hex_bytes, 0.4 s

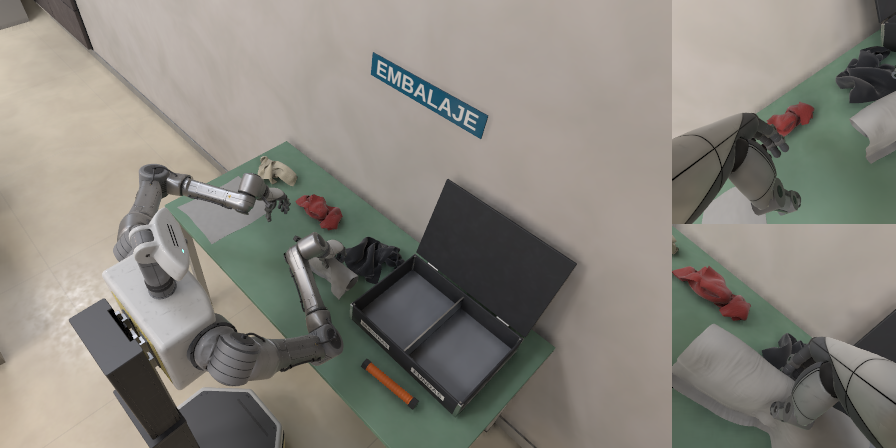R 14 1499 1147, 0 100 0, 71 0 70, 20, tips 15 30 134, 25 66 135, 7 66 135, -12 66 132. L -199 1420 1316, -6 100 -6, -67 -8 -74, 59, tips 12 -13 134, 25 -88 135, 7 -89 135, -11 -89 131. Base. Camera 1603, 2 75 67, 100 -2 0

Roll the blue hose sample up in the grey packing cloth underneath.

66D85E5597FC81E7E4F3A8008008008008008008008008008008008008018057FE8008008006D1800800800800800800800800800800800800800800800
